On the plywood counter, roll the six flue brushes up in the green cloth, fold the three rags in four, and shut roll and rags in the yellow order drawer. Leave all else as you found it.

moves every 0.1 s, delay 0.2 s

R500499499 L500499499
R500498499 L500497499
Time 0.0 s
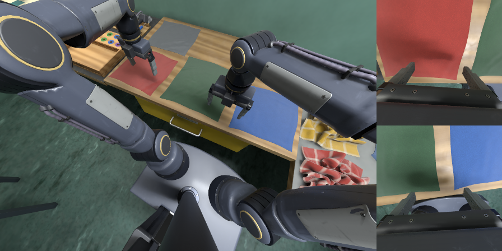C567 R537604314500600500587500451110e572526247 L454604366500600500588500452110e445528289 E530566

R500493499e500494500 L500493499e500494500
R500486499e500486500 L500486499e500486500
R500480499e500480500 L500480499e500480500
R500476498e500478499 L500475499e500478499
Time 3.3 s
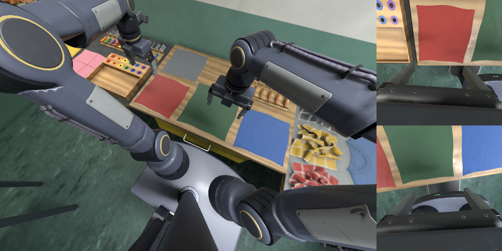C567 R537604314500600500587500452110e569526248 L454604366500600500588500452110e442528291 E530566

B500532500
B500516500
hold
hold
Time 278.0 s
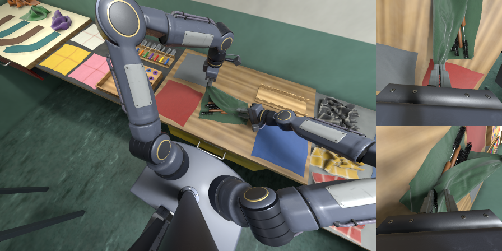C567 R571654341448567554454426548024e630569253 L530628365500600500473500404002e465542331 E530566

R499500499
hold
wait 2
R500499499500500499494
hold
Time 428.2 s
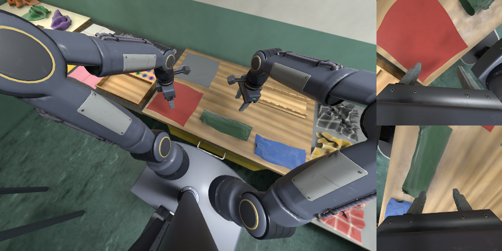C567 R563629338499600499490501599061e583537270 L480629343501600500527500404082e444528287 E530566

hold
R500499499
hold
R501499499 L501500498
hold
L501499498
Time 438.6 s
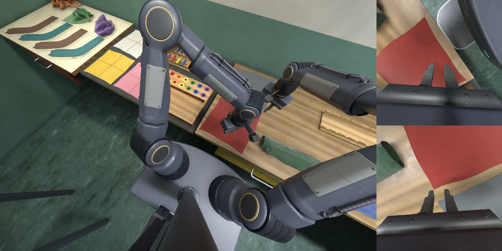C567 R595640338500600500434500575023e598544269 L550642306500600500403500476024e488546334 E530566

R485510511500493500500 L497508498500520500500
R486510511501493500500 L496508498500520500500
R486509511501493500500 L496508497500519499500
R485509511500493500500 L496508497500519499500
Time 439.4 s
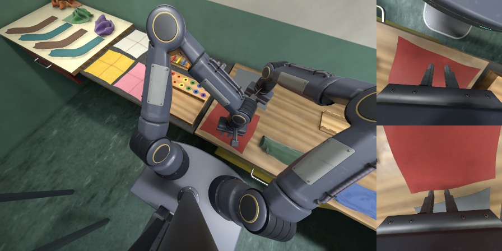C567 R583648348500600500421500561023e595551281 L548649304500600500405500532024e489552340 E530566

R490509507501495500500 L498507499500515500500
R492512505501496500500 L498511498500511500500e505511508
R494514504 L498515498500506500500
R497515502 L498516499
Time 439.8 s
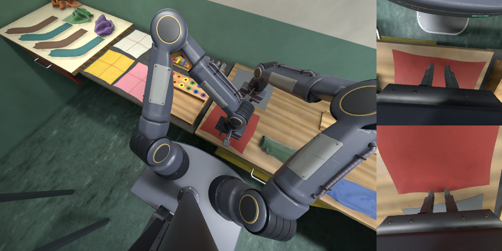C567 R578653352500600500416500554023e593554286 L547653304500600500415500552024e491556343 E530566

R499515500 L499515499
R500511499 L499511499
R500506499 L500506499
hold
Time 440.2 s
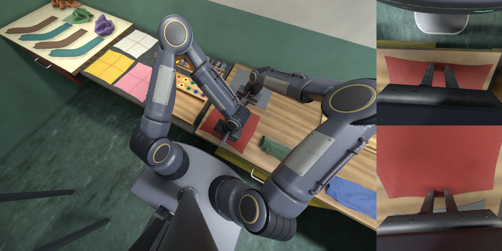C567 R578659352500600500416500554023e593557288 L547659304500600500416500554024e494559344 E530566

hold
R500502499500500500497 L500502499500500500497
R500501499
hold
R499501499500500500497
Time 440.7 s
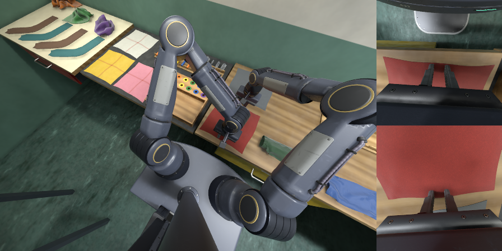C567 R578659352500600500416500554020e593557289 L547659304500600500416500554023e494559344 E530566

L499502499500500500497
R499501499500499500497
L499502500500500500497
R500501499500500500497
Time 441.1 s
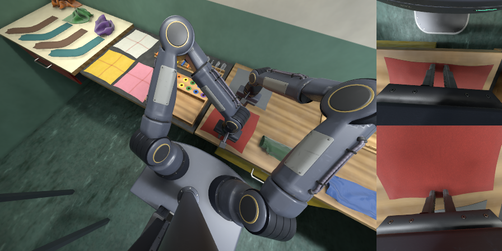C567 R578659352500600500416500554015e593557289 L547659304500600500416500554019e494559344 E530566

L499502499500500500497
R500501499500500500497
L499502499500500500497
R500501499500500500497
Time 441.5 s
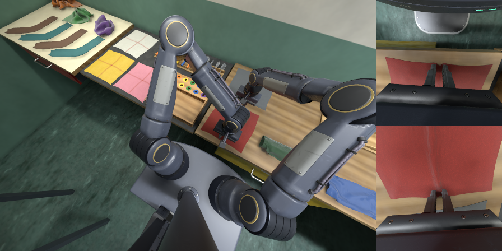C567 R578659352500600500416500554010e593557289 L547659304500600500416500554014e494559344 E530566

L499501499500499500496
R499499499500500500497 L499499499
R499496499 L499496499500500501497
R499490500 L499491499
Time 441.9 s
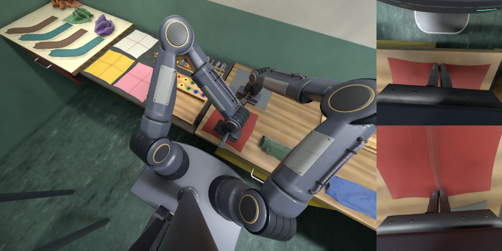C567 R578659352500600500416500554002e593557288 L547659304500600500415500553005e494559344 E530566

R500485499 L500485499
R500480499 L500481499
R501477498500500500504 L501477499
R503473497 L502474498
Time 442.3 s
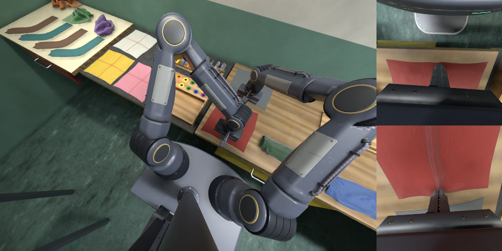C567 R578654352500600500416500554002e593555286 L547654304500600500416500554000e492556343 E530566

R504470496 L504470497
R505469496 L505469495
R505469496 L505469495
R505470496 L505471496e493494496
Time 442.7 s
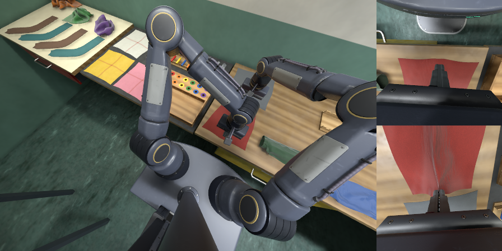C567 R579642351500600501415500553002e593550281 L548642303500600500416500554000e487551340 E530566

R504472496e496490490 L505472496e494495497
R503476496 L504476496
R503479497 L503480497
R503484498 L502485498
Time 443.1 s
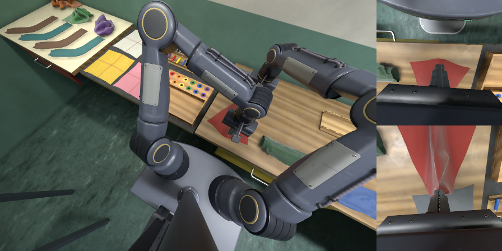C567 R581630350500600500416500553002e592546276 L550630301500600500416500554000e485548337 E530566

R501488498 L501489498
R500494498 L501494498
L500497499
hold
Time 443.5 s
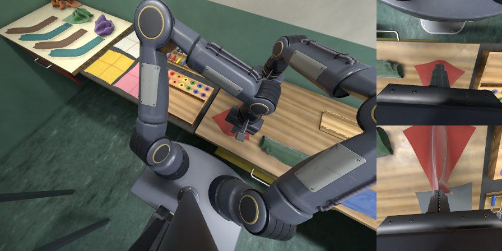C567 R582625349500600500415500553002e592544274 L551625301500600500416500554000e485547336 E530566

hold
hold
hold
L499500499
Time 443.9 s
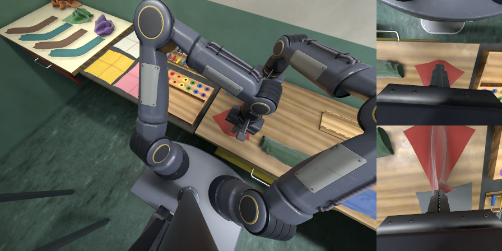C567 R582625349500600500416500553002e592544274 L551625301500600500416500554000e484547336 E530566

R499500499 L498500500
hold
hold
L500500499
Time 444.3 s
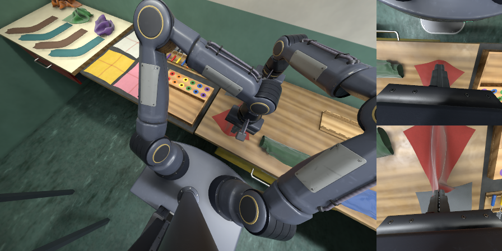C567 R582625349500600500416500553002e592544274 L551625301500600500416500554000e484547336 E530566

hold
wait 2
L500504501500500500526
L500510503
L501515506
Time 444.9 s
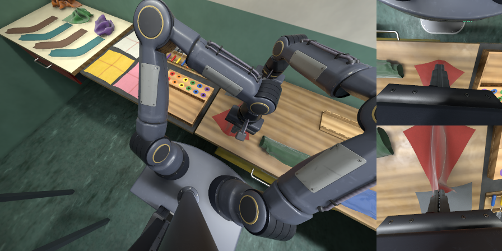C567 R582625349500600500416500553002e592544274 L551626301500600500416500554000e484547336 E530566

L502518508
L503522510
L503526511
L503530512
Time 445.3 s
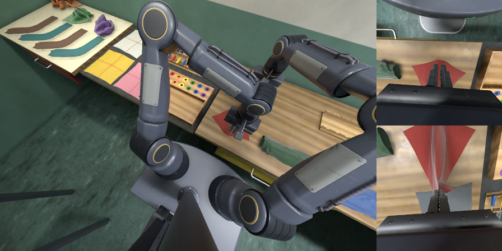C567 R582625349500600500416500553002e592544274 L552632304499600500416499554021e487550339 E530566

L503533513
L503531510
L502529507500501499500
L501525504e508515509
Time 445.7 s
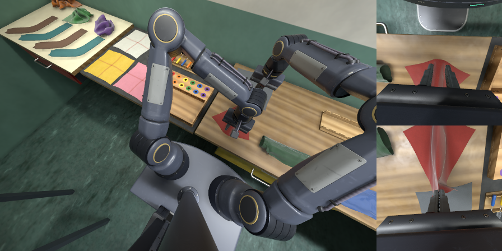C567 R582625349500600500416500553002e592544274 L553646310499600500416499554026e491556343 E530566

L500521502
L500517501
L500513500
L500509499
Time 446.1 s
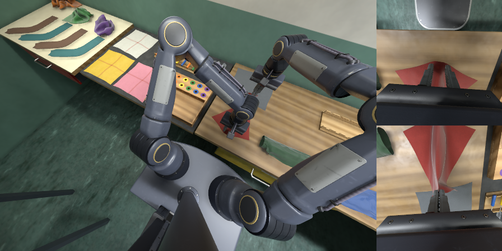C567 R582625349500600500416500553002e592544274 L554656311500600500416500554026e494561346 E530566

L500505500
L500502500
hold
hold
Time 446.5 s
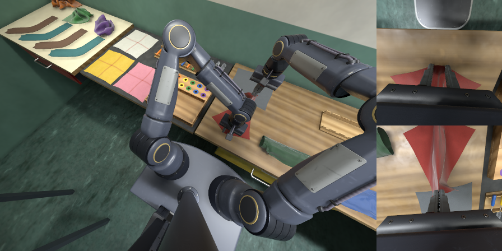C567 R582625349500600500416500553002e592544274 L554659312500600500416500555026e495562346 E530566

hold
hold
L500502500500499500497
hold
